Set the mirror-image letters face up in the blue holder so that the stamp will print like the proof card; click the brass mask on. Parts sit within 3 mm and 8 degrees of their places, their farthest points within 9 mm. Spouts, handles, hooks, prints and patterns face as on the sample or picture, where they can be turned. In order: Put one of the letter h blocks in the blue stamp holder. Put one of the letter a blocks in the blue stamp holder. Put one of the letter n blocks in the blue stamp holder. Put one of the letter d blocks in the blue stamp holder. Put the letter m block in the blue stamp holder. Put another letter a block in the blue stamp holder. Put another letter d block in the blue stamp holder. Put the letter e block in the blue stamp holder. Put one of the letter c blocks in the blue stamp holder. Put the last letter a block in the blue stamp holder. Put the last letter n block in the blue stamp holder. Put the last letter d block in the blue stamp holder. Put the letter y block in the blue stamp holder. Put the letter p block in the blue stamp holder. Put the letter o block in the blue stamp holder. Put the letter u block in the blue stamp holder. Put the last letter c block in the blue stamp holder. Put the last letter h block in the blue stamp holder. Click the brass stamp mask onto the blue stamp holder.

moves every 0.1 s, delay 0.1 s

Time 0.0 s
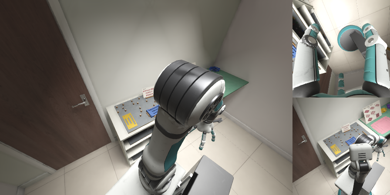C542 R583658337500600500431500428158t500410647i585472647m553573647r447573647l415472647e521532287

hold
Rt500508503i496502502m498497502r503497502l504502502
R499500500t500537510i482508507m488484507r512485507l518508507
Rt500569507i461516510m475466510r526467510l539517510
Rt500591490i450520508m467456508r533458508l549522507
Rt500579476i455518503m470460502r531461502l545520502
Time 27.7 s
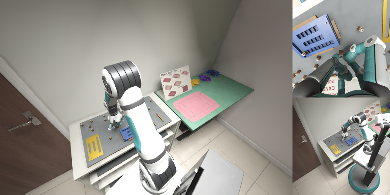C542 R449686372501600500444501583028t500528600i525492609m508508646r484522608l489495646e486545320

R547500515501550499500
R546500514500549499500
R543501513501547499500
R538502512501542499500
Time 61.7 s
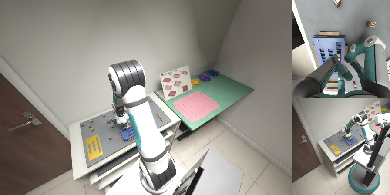C542 R450689372501600499534501594033t500528600i525492609m511515647r484522608l483494647e485546321

R435496498500486500500
R433499498500486501500
R434499497500486501500
R434499497500486501500
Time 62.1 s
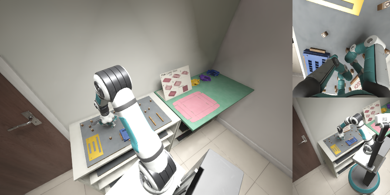C542 R426688371501600499516501599033t500528600i525492609m511515647r484522608l483494647e476551321

R434500498500486501500
R435503498500487502500
R439508498501487502500
R457519499501489501500
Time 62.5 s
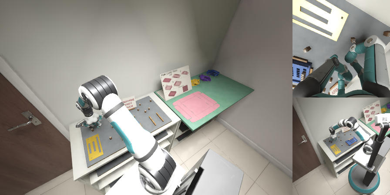C542 R394690370501600500494500600033t500528600i525492609m511515647r484522608l483494647e458564322

R476527499500492501500
R492525500500496501500
R499516501
R502507500
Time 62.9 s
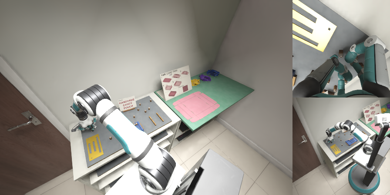C542 R388700370501600500486500599033t500528600i525492609m511515647r484522608l483494647e452573324

R502502500500500501500
hold
hold
hold
hold
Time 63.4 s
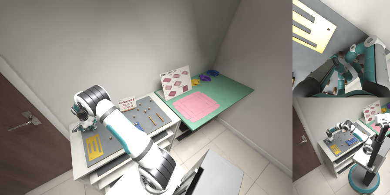C542 R388701370500600500486500599033t500528600i525492609m511515647r484522608l483494647e452573324

hold
R502498500
hold
R502499501
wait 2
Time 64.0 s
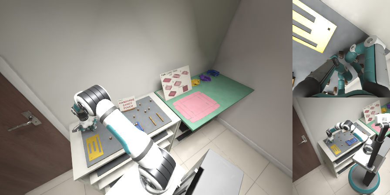C542 R388701370500600500486500599033t500528600i525492609m511515647r484522608l483494647e452573324

Rm496495500l506502500
Rm495494498l508502498
Rm495493498l509503497
Rm494492496l510503495
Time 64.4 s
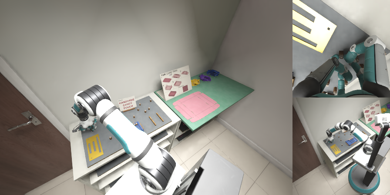C542 R388701370500600500486500599030t500528600i525492609m508511646r484522608l488496646e452573324

Rm494492495l510504494
Rm493493495
Rl509505495
Rl508505495
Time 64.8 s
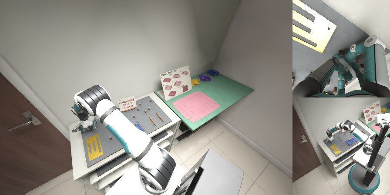C542 R388701370500600500486500599029t500528600i525492609m508509646r484522608l490495645e452573324

hold
hold
R501488500500495500500
R503477500500489500500
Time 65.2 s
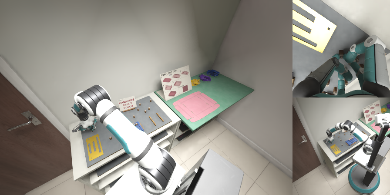C542 R388701370500600500485500599029t500528600i525492609m508509646r484522608l490495646e452573324

R511469500500476500500
R522468500499464500500
R535476500499457501500
R544487500499454501500
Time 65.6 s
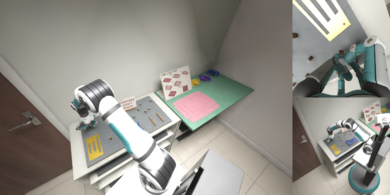C542 R396688370499600499441500580029t500528600i525492609m508509646r484522608l490495646e460562322

R548494501499454500500
R548497501499454500500
R547499500499455501500
R547500500500455501500
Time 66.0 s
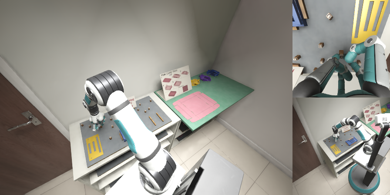C542 R416686370499600497403500526029t500528600i525492609m508509646r484522608l490495646e471553321

R547499500500456501500
R546499500500456501500
R546499500500457501500
R545500500500457501500
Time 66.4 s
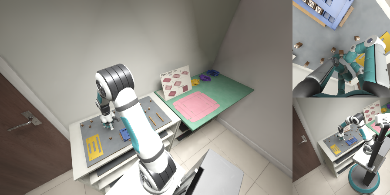C542 R435686370498600497407497463029t500528600i525492609m508509646r484522608l490495646e480548320

R545500500499457501500
R544500500500458502500
R543502500500460502500
R532506500500468501500
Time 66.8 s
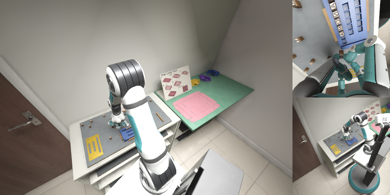C542 R454687370498600495446495416029t500528600i525492609m508509646r484522608l490495646e488544320

R518509500500479500500
R508507499500489500500
hold
hold
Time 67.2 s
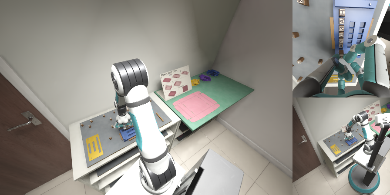C542 R459690370498600494464494407029t500528600i525492609m508509646r484522608l490495646e490545322

hold
hold
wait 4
R500500500
hold
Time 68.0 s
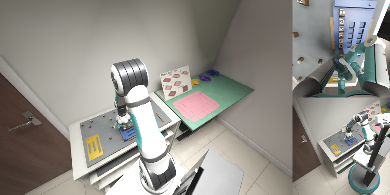C542 R458690370498600495464494407029t500528600i525492609m508509646r484522608l490495646e489545322

hold
hold
R501499499
hold
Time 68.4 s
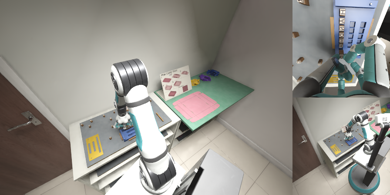C542 R458690370498600495464494407029t500528600i525492609m508509646r484522608l490495646e489545322

hold
hold
R501506499
R501512499501500499500
R501513499
